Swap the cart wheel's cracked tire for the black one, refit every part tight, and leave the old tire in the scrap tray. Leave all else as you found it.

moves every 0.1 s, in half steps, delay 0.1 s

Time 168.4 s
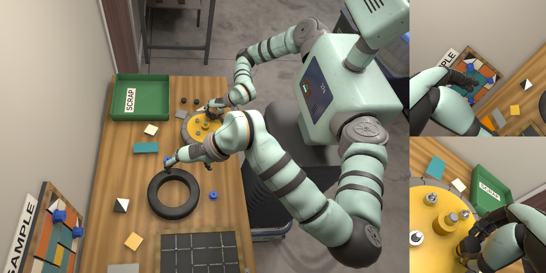C556 R533721426500600500407500538024t513521604i520558605m505558605e569695489 L507647325500600500600500507081t513510603i520411604m505411605e584623279

R502498502500426500500
R502498502500402500500i499493498
R501496504500392500500m500493498
R500498502500388500500
R502498502498388498500
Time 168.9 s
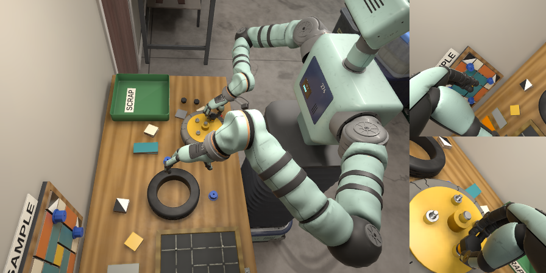C556 R533722427500600501404500472021t514523604i520557605m505557605e566677507 L507647325500600500600500507081t513510603i520411604m505411605e584623279

R502498502498392498500
R502498500498396500500
R500498500498400500500
R498498502498402500500
R498496502498400500500
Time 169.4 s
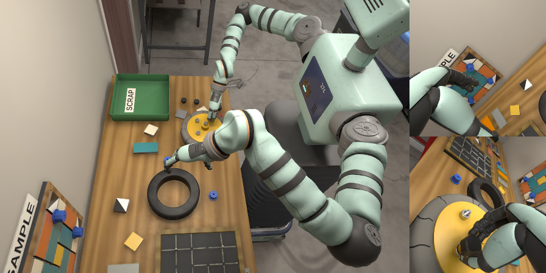C556 R533722427500600501473501404021t513523604i520557605m505557605e561655515 L507647325500600500600500507081t513510603i520411604m505411605e584623279

R500496500498394500500t498512497
R500496498498390498500
R500496498498390498500
R500496498500390500500
R503496497500388500500
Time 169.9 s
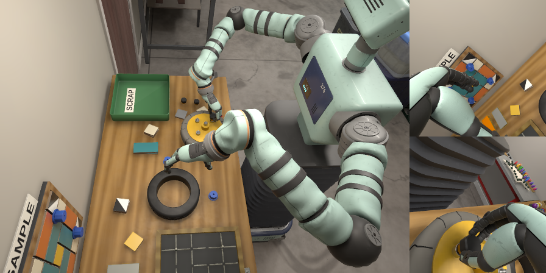C556 R532722427500600500566500425021t514523604i520557605m505557605e551656502 L507647325500600500600500507081t513510603i520411604m505411605e584623279

R503496497500388500500
R503496497500390500500
R505496497500390500500
R505496497500390500500e477484426
R504496499502404500500t498508498i500496500m500496499
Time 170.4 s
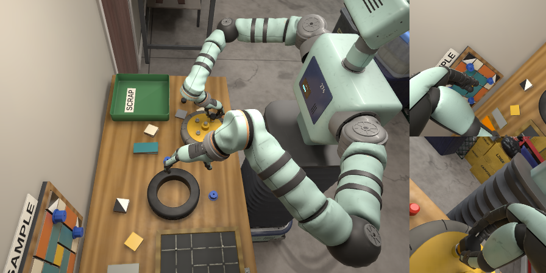C556 R532721426500600499598500520021t514523605i520557605m505557605e541656480 L507647325500600500600500507081t513510603i520411604m505411605e584623279

R504496499502446500500t499502500i500499500m500499500e492486470
Rt500499500i500501500m500501500
Rt500499500i500501500m500502500
Rt500498500i499502500m500502500
Rt500498500i500502500m500503500
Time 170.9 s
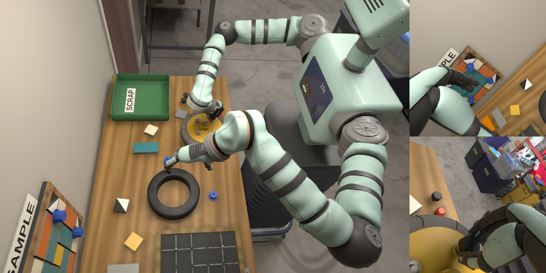C556 R533721426500600500580500560025t514521605i520559605m505558605e539653473 L507647325500600500600500507081t513510603i520411604m505411605e584623279

Rt500497500i500503500
Rt499497500i500501500
hold
R502498502
R501498504
hold
Ri500501500
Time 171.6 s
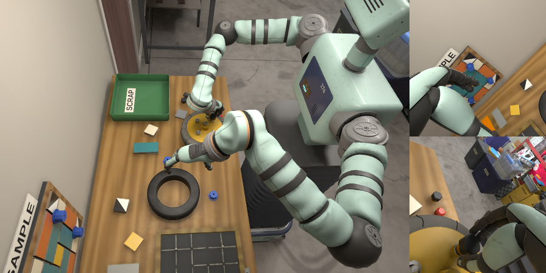C556 R533721426500600500580500560031t513517605i520561605m506561605e539653473 L507647325500600500600500507081t513510603i520411604m505411605e584623279

hold
R502498502500502500500
R502498502500534500500
R503498503500578500500
R502498502498602500500
R501498504498608502500
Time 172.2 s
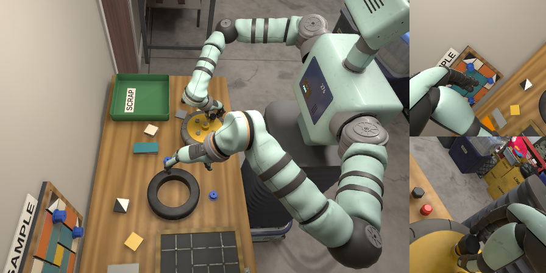C556 R533721426500600500597500525032t513517605i520562605m506561605e540653477 L507647325500600500600500507081t513510603i520411604m505411605e584623279

R501496504500608502500
R502496502500608500500
R502498502498610500500e540500580
R502498502498610500500
R502496502500610500500
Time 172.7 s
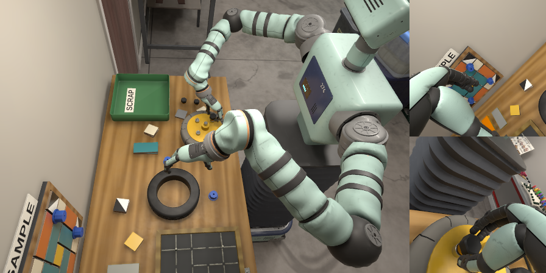C556 R532722427500600501570501429032t513517605i520562605m506561605e548655498 L507647325500600500600500507081t513510603i520411604m505411605e584623279

R502498502500610502500
R503498503500604502500
R504496501498594502500
R507496497498588502500e529520527
R509498496498592500500e546578524
